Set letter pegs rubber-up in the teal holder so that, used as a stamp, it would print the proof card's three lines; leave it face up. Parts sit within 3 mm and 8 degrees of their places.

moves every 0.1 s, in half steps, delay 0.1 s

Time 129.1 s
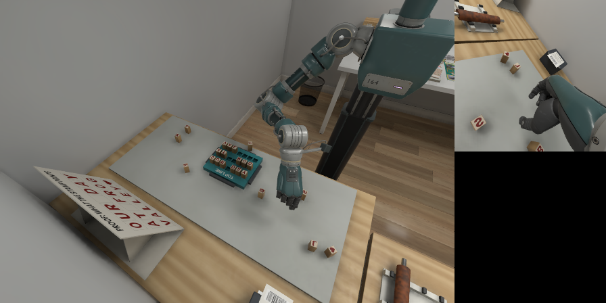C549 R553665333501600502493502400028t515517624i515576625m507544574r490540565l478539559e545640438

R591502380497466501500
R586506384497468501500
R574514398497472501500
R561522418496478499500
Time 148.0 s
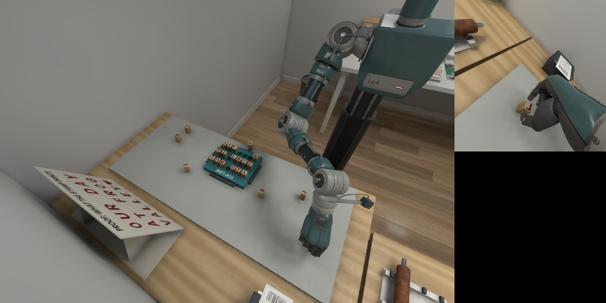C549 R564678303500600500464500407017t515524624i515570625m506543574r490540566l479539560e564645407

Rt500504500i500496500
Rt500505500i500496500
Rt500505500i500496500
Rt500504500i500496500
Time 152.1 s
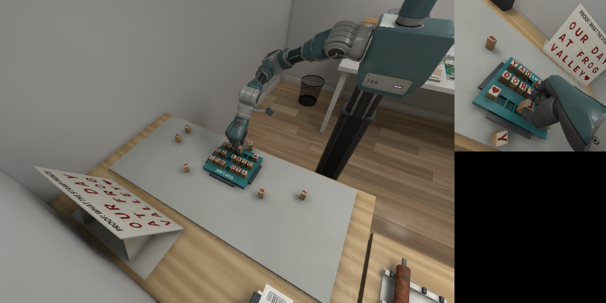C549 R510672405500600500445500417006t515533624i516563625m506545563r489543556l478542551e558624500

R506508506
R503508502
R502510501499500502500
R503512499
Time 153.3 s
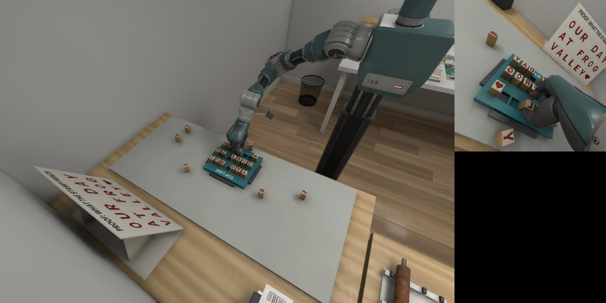C549 R511677406498600497444496417006t515533624i516563625m506545563r489543556l478542551e563627501

Rt500499500i500501500
hold
R500498500t500498500i501502500
R500496500t500498500i500502500
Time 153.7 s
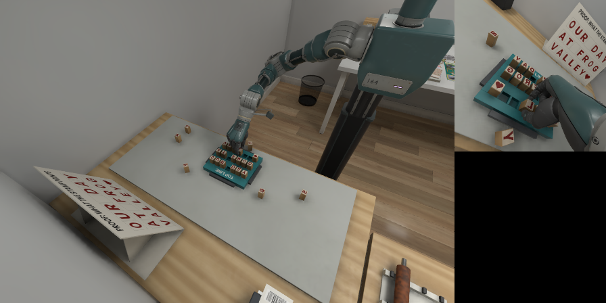C549 R511677406498600497444496417008t516531624i516565625m506545563r489543556l478542551e563627501

R503490499t500495500i500504500m500500501
R503480499t500488500i499510500m500499505r500499502l500500503
R503468499t500489500m500498507r500498506l500499504
R503458499m500498507r500498504l501497506
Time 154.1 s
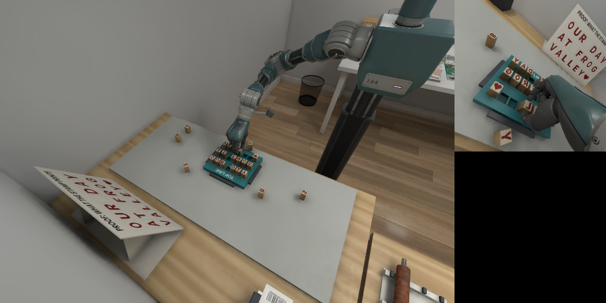C549 R510675406498600497444496417020t515523624i516572625m506544566r490543557l478542552e562627501

R498460499500502500500m500500506r500498506l501498503
R489466495500506500500t500498500i500501500m500501504r500499505
R464480486501512498500m500501503l500500502
R438492478501520498500
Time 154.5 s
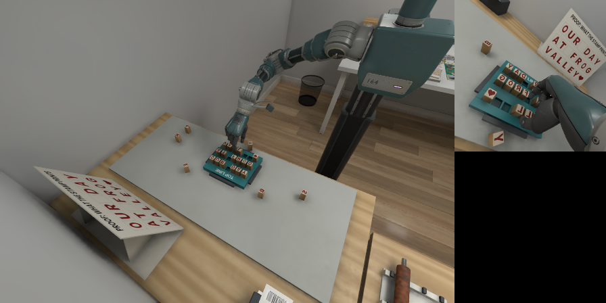C549 R509667406498600497442496419026t515518624i516576625m506543573r490540564l478540556e560625501

R407500468503530499500r500500501
R385500460503538499500l501500501
R373498457502544501500l501500501
R370498458500546500500
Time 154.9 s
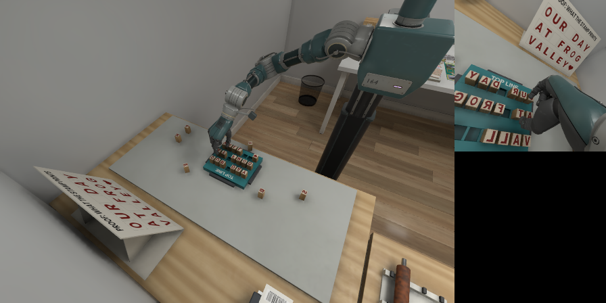C549 R488667399499600499425499434027t515517624i516576625m506544574r490540566l478540558e549624490

R370498458500544500500
R376502459500542500500
R396508465502536501500
R420514472502528501500l500499501
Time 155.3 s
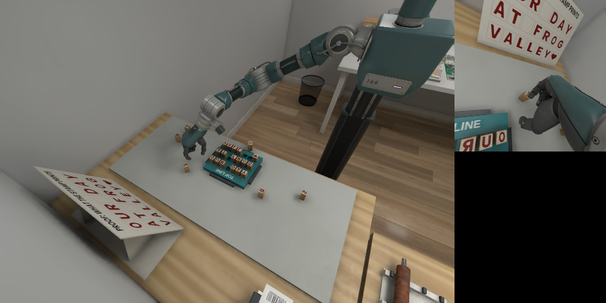C549 R462668391501600499409500460027t515517624i516576625m506544574r490540566l479540559e538627468

R452514483501518503500
R478512490499510502500
R495508497
hold
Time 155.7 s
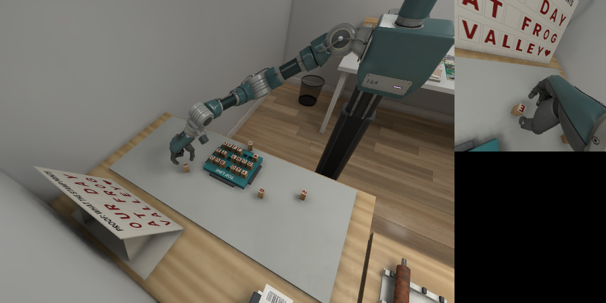C549 R452671388501600500404501470027t515517624i516576625m506544574r490540566l478539560e535627454

hold
hold
R503510499t500505500i500496500
R503522499
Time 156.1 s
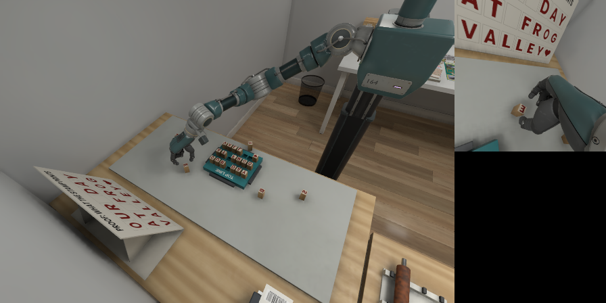C549 R452671387500600500404500470027t515517624i516576625m506544574r490540566l478539560e535628454

R504532501
R503532502t500504500i500496500
R503524502
R503512499t499504500i499496500
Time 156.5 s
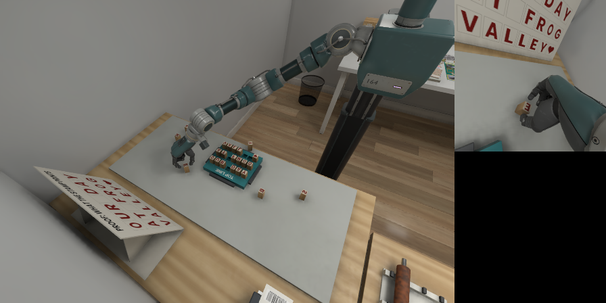C549 R452678387501600500405500470019t515523624i516571625m506544574r490540566l478539560e536629453

R503504499t499504500i499497500
Rt500504500i500496500
R503498502t500504500i500496500
Rt500504500i500496500
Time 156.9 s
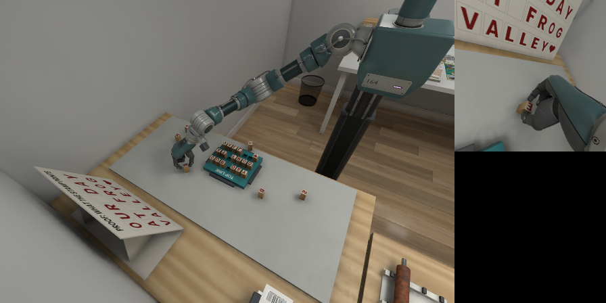C549 R452679387500600500405500470013t515527624i515567625m506544574r490540566l478539560e536630452

Rt500504500i500496500
R504494501t500504500i500496500
R509484501502498501500t500504500i500495500
R520468506500494500500t500503499i500497499
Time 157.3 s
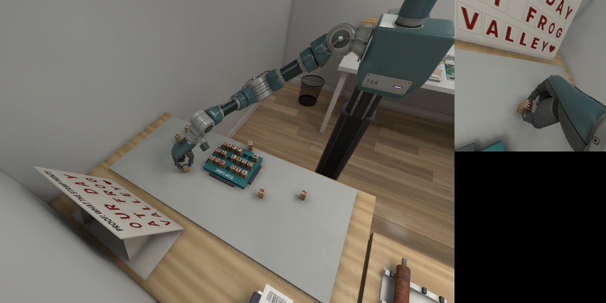C549 R452679387500600500405500470008t515531625i515563626m507544574r490540566l478539560e536630452

R547448512500486500500t501507498i501493498m500500498r500500498l501501498
R579434518500476500500t501511496i502489496m500500497r500500497
R612434526500466500500i502490497m500500497l501501497
R635442531500460500500t501512497i502489497m500500497r500500497l501500497
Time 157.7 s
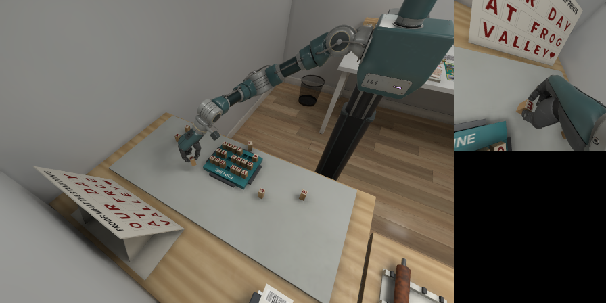C549 R463668390499600500409500459006t515532624i515562625m507544572r490540564l479540558e537628463

R647462534501456498500m500500497r500500497
R650480534499454497500m500500497l500500498
R647494531499456497500t501511497m500500497r500501497l500500498e557494585
R641498530499458497500e562506569
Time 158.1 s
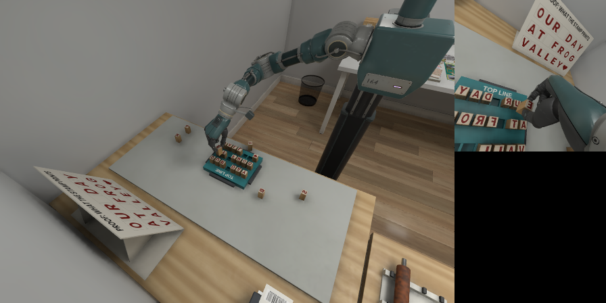C549 R492661397499600500426499433006t515532624i516562625m507544568r490540561l479540555e544622486

R618500527501464498500m500500497r500501497l500501498
R591504521501472498500
R554516512501482498500m500500497r500501498l500501498
R527528506
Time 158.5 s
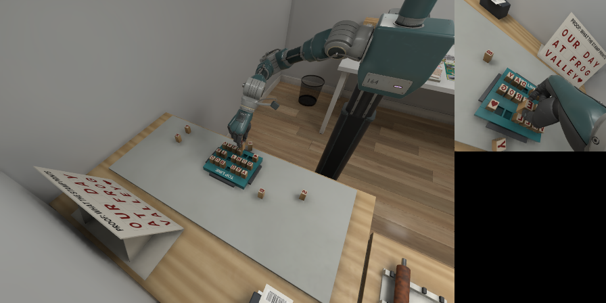C549 R514661402499600500443499418006t515532624i516562625m507544565r490541558l478541553e555623498

R509538501
R504542501m500501499r500501499l500501499
R503536499
R503528499
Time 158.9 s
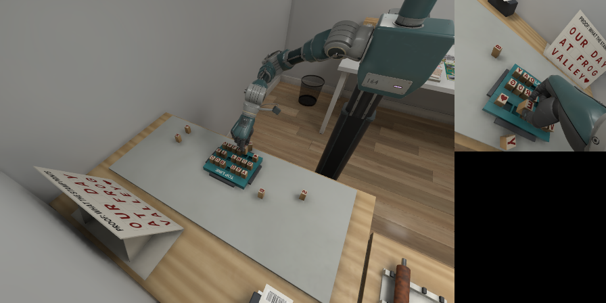C549 R516669402500600500444500417006t515532624i516562625m507545563r490542556l478541551e559625499

hold
hold
hold
R503502502497500501500
R505504503491500503500
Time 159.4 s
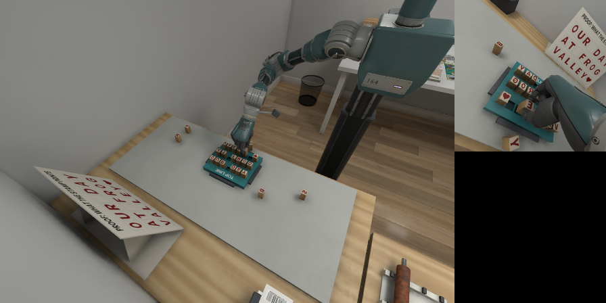C549 R516672402500600500444500417006t515532624i516562625m507545563r490542556l478542551e560627499

R504504505489500502500
R505506503493500503500
R502510501
R503510499
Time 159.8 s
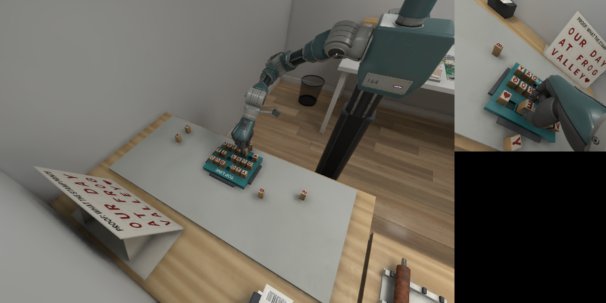C549 R516673403498600495444495417006t515532624i516562625m507545563r490542556l478542551e564628501

R501510498
R503510499
R503510499
R502508501
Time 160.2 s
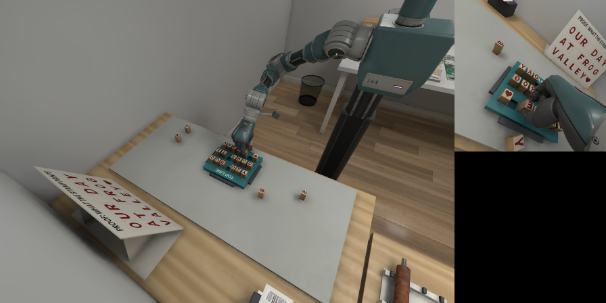C549 R516676403498600495445494417006t515532624i516562625m507545563r490542556l478542551e564629501

R500506500
R503504499
hold
R503500499
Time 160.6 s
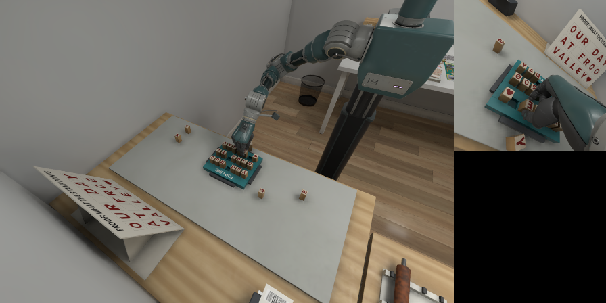C549 R516677403498600495445494417006t515532624i516562625m507545563r490542556l478542551e565630500

hold
Rt501505498i501494498
R503498499t499500500i500499500
Rt500499500i500501500
Rt500499500i500502500
Rt500498500i500502500
R501498498t500497500i500503500
R501492498t500492500i499508500m500499504r500500503l501499503
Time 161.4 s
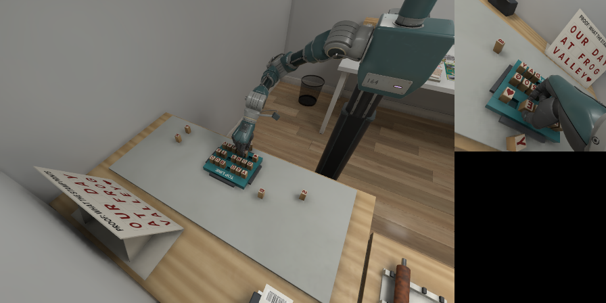C549 R516677403498600495444494417010t515530624i516565626m507545563r490542556l478542551e565630501

R503484499t500488500i499511500m500499506r500499504l500499503
R503474502500502500500m500500506r500497504l501498506
R504464505500508500500m499500506r500499505l500499503
R508464513503524499500m499500505l500500503
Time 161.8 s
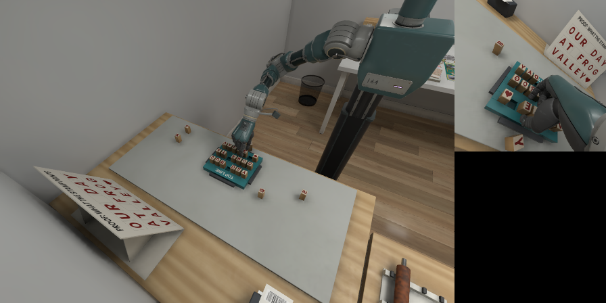C549 R516674403498600494444494417025t515519624i515575626m507544568r490541560l478540554e564629501

R514472523504548498500m500499504r500500504l500500502
R520484535504570498500m500500502
R524492544505590496500r500500502
R525500545505594496500l501500501
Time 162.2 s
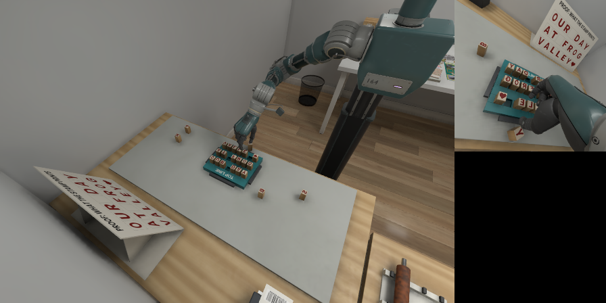C549 R518668408498600497422496438028t515517624i515576626m506543574r490540565l478540558e571635499

R523508539503584495500r500500501
R516514530502560497500
R510514518503536499500l500499501e513518480
R505508508503516499500
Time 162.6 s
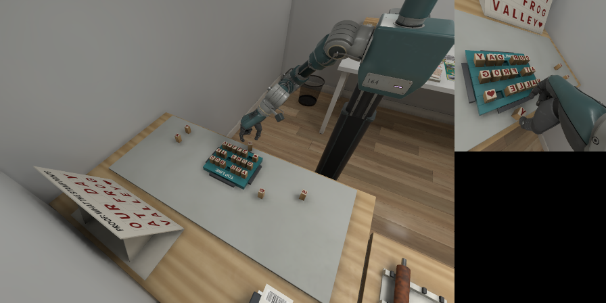C549 R523669416500600499400500491028t515517624i515577626m506544574r490540566l479540559e582647491

hold
hold
hold
R503512499500504500500t500505500i500494500
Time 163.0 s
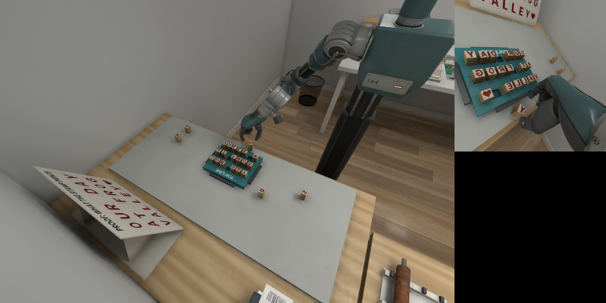C549 R523670417500600500400500498028t515517624i515577626m506544574r490540566l479539560e582648490

R502526501500508500500
R503534502t500505500i500494500
R503534502500504500500t500504500i500493500
R503526499t500504500i500493500
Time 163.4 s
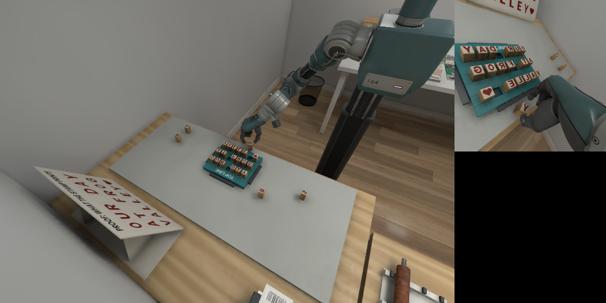C549 R523676418500600500400500501020t515522624i515571626m506544574r490540566l479539560e584649489

R501514498t500504500i500493500
R501504498t500504500i500493500
R503502499t500505500i501493500
Rt500505500i501493500
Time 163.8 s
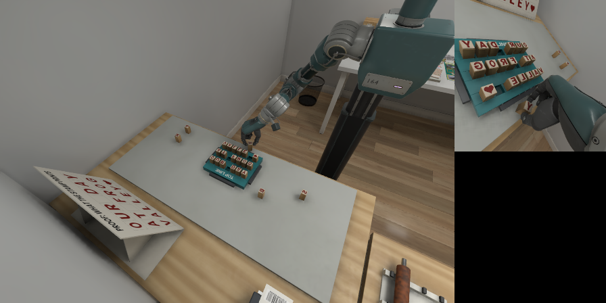C549 R523679418500600500400500502011t515526625i515562626m506544574r490540566l479539560e586650489

Rt500505500i501494500
Rt500504499i500494498
R501498498t501508498i502490496m500500498r500500498l500501498
R502486497500494500500t501512496i502487494m500500497r500500497l501500497
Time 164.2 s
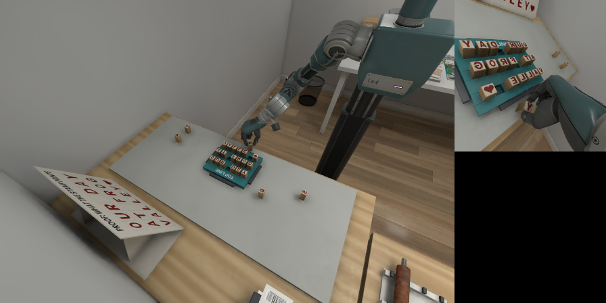C549 R523679418500600500400500502008t515528625i515559626m506544574r490540566l479539560e586650489

R501468491500486500500m500500497l501500497
R499448476500464500500t501514496i502487496m500500497r500500497l501501497
R497436460500440500500t501513497m500500497r500500497l501500498e435456527
R497438446502416501500m500500497l500500498e420438534
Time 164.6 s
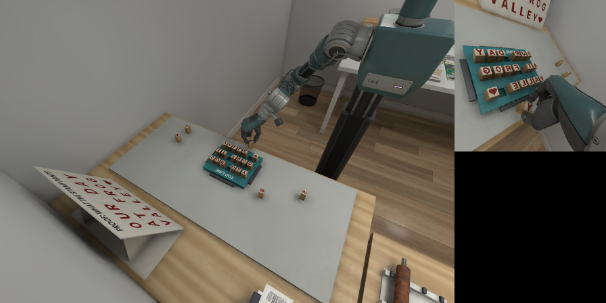C549 R523671414500600500401500484008t515528624i516558626m506544570r490540562l479540556e582647490

R497448438500404500500m500500497r500500497l500500498e415428531
R496468440497408501500
R497488450497422501500t502513497m500500497r500501497l500501498
R500506467497448501500
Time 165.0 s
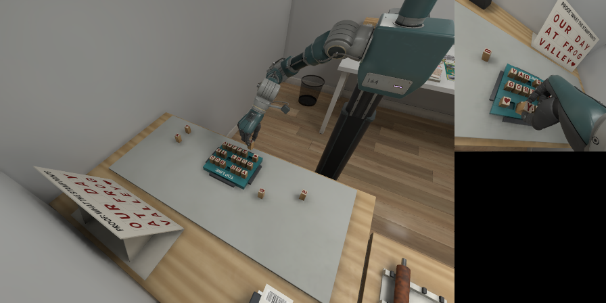C549 R521663402500600500430500429008t515528624i516558626m506544567r491540559l479540553e565634496

R500518481498472499500m500500497l500501498
R503532492498488499500r499501499
R502540497
R503538499
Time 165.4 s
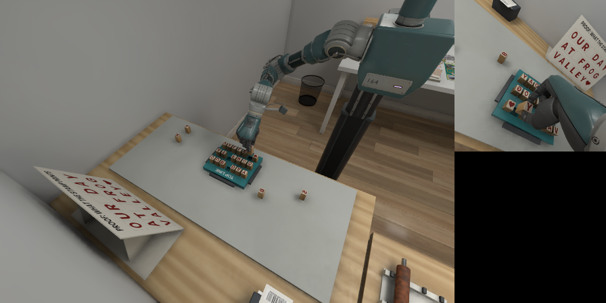C549 R521667399500600500445500417008t515528625i516558626m506544564r490541557l479541551e560630496

R503526499m500501499r500501499l500501499
R502514501
hold
hold
